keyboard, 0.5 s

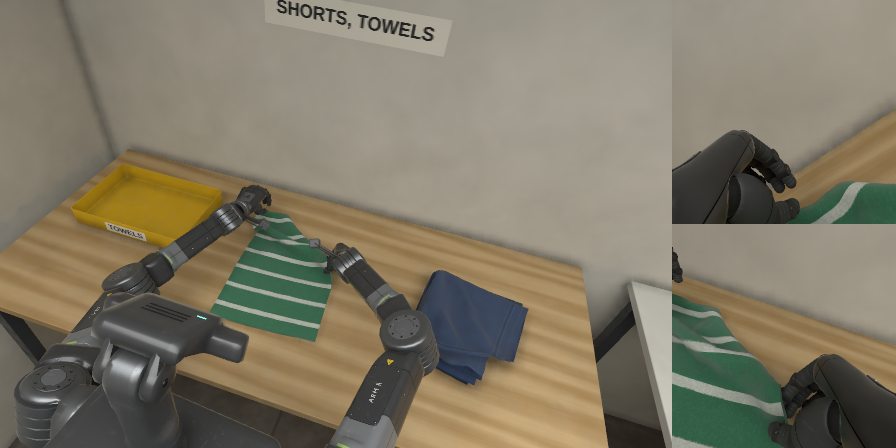R 50 966 829, -35 92 17, 35 -4 94, 10, tips 14 33 125, 21 58 125, 4 59 125, -13 59 122, -27 61 109. L -156 924 1036, 22 83 52, -24 56 -79, 11, tips 14 -33 125, 21 -57 125, 4 -60 126, -13 -58 121, -28 -60 109. Base. Camera 1010, 5 69 72, 100 -8 0

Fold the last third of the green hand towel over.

R> z8 thumb 1 -3 0 index 0 4 0 middle 0 4 0 ring 0 4 0 little 0 4 0 L> z7 thumb 2 0 0 index 0 -6 0 middle 0 0 -2 ring 0 -4 0 little 0 -4 0
